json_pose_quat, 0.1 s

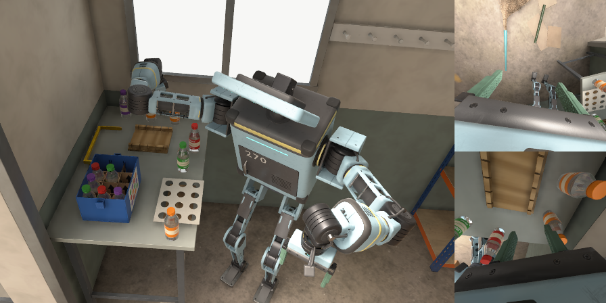R -61 -665 202, -14 11 -98, -59 -81 -1, 56. L 528 308 377, 0 0 -100, 0 -100 0, 110. Base. Camera 1113 356 1255, -66 -35 -66, -52 85 7
{"right": {"position": [-0.061, -0.665, 0.202], "rotation": [0.030, -0.947, 0.310, 0.082], "gripper": 0.056}, "left": {"position": [0.528, 0.308, 0.377], "rotation": [0.001, 1.000, 0.001, 0.000], "gripper": 0.110}, "base": [0.000, 0.000, 0.000]}

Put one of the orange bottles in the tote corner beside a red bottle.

{"right": {"position": [-0.119, -0.672, 0.202], "rotation": [0.031, -0.946, 0.310, 0.092]}, "left": {"position": [0.528, 0.307, 0.377]}}
